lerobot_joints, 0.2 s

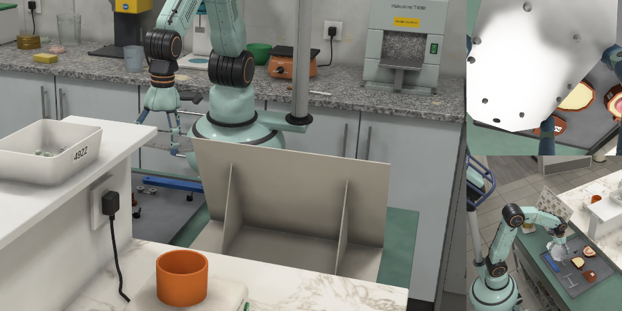R joints 5 12 110 1 50 2, 425 -41 152, 0 -1 -100, 99 -14 0, 122, tips 0 -79 147, 54 36 150, -53 36 150. Torso joints 271. Base. Camera 1974 621 741, -90 -27 -35, -30 95 3
{"j1.pos": 5.3, "j2.pos": 11.7, "j3.pos": 110.0, "j4.pos": 0.6, "j5.pos": 50.0, "j6.pos": 2.2, "grip.pos": 86, "thumb_x.pos": 0.0, "thumb_y.pos": -79.4, "thumb_z.pos": 146.6, "index_x.pos": 53.6, "index_y.pos": 35.8, "index_z.pos": 150.1, "middle_x.pos": -52.9, "middle_y.pos": 35.6, "middle_z.pos": 150.1, "t1.pos": 270.9, "forward.pos": 0.0, "left.pos": 0.0, "turn_left.pos": 0.0}

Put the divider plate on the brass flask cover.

{"j1.pos": -1.6, "j2.pos": 10.5, "j3.pos": 109.4, "j4.pos": -0.1, "j5.pos": 52.0, "j6.pos": 9.8, "grip.pos": 76, "thumb_x.pos": 0.0, "thumb_y.pos": -64.1, "thumb_z.pos": 150.2, "index_x.pos": 47.5, "index_y.pos": 25.4, "index_z.pos": 151.1, "middle_x.pos": -47.1, "middle_y.pos": 26.1, "middle_z.pos": 151.1, "t1.pos": 271.0, "forward.pos": 0.0, "left.pos": -0.1, "turn_left.pos": 0.0}
